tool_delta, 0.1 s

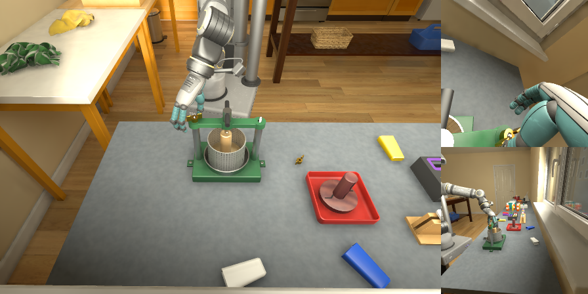R -71 382 428, 0 100 1, -67 1 -74, 48, tips 4 7 104, 18 67 106, 4 68 105. Base. Camera 576, 0 74 67, 100 0 0

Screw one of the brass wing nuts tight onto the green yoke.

R507510500500500500489t514502501i500500500m500500500 B500500500
